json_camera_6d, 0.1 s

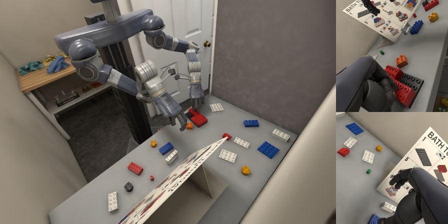R 31 42 672, 13 73 67, 66 44 -61, 72, tips 15 3 125, 24 90 125, 6 90 125, -10 40 66, -21 40 60. L 148 -15 896, 11 89 44, 9 -45 89, 0, tips 21 -44 80, 17 -47 124, 6 -43 75, -10 -41 66, -23 -38 59. Base. Camera 651, -13 -73 -67
{"right": {"position": [0.031, 0.042, 0.672], "rotation": [0.740, -0.523, 0.422, 0.660, 0.444, -0.607], "gripper": 0.072, "thumb": [0.015, 0.003, 0.125], "index": [0.024, 0.090, 0.125], "middle": [0.006, 0.090, 0.125], "ring": [-0.010, 0.040, 0.066], "little": [-0.021, 0.040, 0.060]}, "left": {"position": [0.148, -0.015, 0.896], "rotation": [-0.990, 0.061, 0.130, 0.088, -0.452, 0.888], "gripper": 0.000, "thumb": [0.021, -0.044, 0.080], "index": [0.017, -0.047, 0.124], "middle": [0.006, -0.043, 0.075], "ring": [-0.010, -0.041, 0.066], "little": [-0.023, -0.038, 0.059]}, "base": [0.000, 0.000, 0.000]}

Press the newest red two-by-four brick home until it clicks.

{"right": {"position": [0.033, 0.043, 0.672], "rotation": [0.740, -0.523, 0.422, 0.660, 0.445, -0.605], "gripper": 0.072, "thumb": [0.015, 0.003, 0.125], "index": [0.024, 0.091, 0.125], "middle": [0.006, 0.091, 0.125], "ring": [-0.010, 0.040, 0.066], "little": [-0.021, 0.040, 0.060]}, "left": {"position": [0.151, -0.001, 0.911], "rotation": [-0.990, 0.059, 0.130, 0.087, -0.471, 0.878], "gripper": 0.000, "thumb": [0.022, -0.045, 0.081], "index": [0.017, -0.048, 0.124], "middle": [0.006, -0.043, 0.075], "ring": [-0.010, -0.040, 0.066], "little": [-0.023, -0.038, 0.059]}, "base": [0.000, 0.000, 0.000]}
